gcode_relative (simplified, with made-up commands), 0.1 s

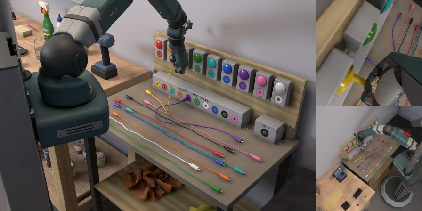R 570 398 1015, -5 61 -79, 11 -78 -62, 0, tips 17 36 107, 19 52 108, 6 45 63. Base. Camera -62 -852 1656, 35 79 -51, 91 -41 -1

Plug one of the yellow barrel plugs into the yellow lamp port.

G4 P0
